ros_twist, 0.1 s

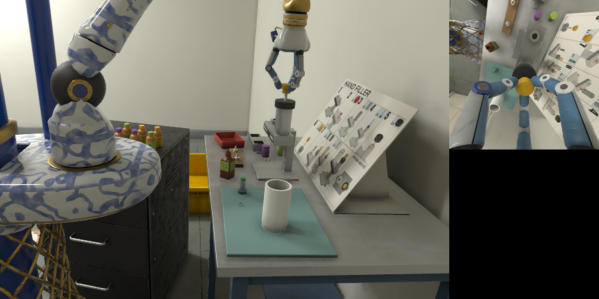R 557 122 1073, -1 4 -100, 98 -21 -2, 24, tips 0 -19 145, 19 10 145, -17 10 145. Base. Camera 296 -801 1234, 11 93 -35, 99 -9 5

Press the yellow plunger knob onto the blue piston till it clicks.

twist: {linear: {x: 0.008, y: 0.004, z: 0.005}, angular: {x: 0.00, y: 0.00, z: 0.00}}
gripper: {position: 0.024}
thumb: {thumb_x: 0.000, thumb_y: 0.000, thumb_z: 0.000}
index: {index_x: 0.011, index_y: 0.011, index_z: 0.001}
middle: {middle_x: -0.021, middle_y: 0.001, middle_z: 0.001}
cmd_vel: {linear: {x: 0.000, y: 0.000}, angular: {z: 0.00}}
